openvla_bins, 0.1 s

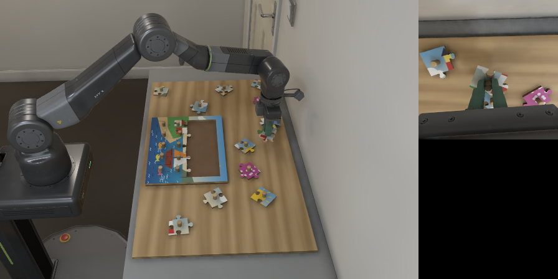R 195 -30 1364, 1 74 67, 10 67 -74, 12. Base. Camera 975, -1 -74 -67

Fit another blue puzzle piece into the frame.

109 123 132 128 122 122 1 128 128 128
